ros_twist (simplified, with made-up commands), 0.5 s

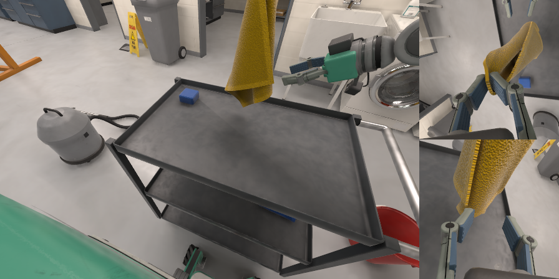R 585 0 1032, 25 81 -53, 97 -20 14, 44. L 583 106 1269, 47 -11 -88, -88 0 -47, 3. Base. Head 23 47. Camera 117 31 1243, 62 26 -74, 39 -92 0

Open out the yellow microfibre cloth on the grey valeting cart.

right_twist: {linear: {x: 0.000, y: -0.013, z: -0.026}, angular: {x: 0.00, y: 0.00, z: 0.00}}
right_gripper: {position: 0.044}
left_twist: {linear: {x: 0.000, y: 0.000, z: 0.000}, angular: {x: 0.00, y: 0.00, z: 0.00}}
left_gripper: {position: 0.000}
cmd_vel: {linear: {x: 0.000, y: 0.000}, angular: {z: 0.000}}
head: {pan: 0.00, tilt: 0.00}
